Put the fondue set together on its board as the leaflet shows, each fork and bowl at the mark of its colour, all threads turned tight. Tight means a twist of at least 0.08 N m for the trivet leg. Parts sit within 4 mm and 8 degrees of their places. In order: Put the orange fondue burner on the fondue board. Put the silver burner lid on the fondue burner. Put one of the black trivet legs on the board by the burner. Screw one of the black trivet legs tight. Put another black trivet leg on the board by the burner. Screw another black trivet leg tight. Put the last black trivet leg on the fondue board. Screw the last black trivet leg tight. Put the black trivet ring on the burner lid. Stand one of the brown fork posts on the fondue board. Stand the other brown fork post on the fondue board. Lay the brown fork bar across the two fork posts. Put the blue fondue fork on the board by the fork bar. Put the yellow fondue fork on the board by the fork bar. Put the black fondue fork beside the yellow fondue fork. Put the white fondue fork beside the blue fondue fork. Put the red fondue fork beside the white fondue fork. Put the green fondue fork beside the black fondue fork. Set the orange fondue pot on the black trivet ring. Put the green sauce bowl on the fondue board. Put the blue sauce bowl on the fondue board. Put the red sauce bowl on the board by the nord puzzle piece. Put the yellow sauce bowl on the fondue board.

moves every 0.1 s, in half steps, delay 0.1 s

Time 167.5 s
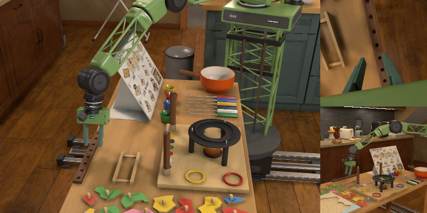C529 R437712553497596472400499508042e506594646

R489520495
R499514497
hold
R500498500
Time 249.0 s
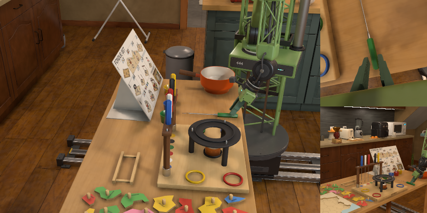C529 R573717625452588505509500600022e610551657

R490520501
R493514500
hold
hold
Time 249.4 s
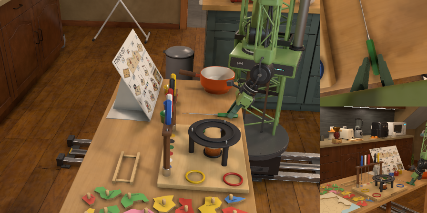C529 R571721625452588505510500600022e607555654

hold
R500502500500498500478
hold
hold
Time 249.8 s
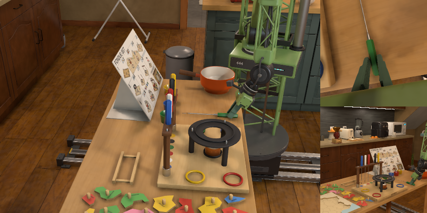C529 R571721625452588504509500600018e607555654

R500500500
hold
hold
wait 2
R500488500
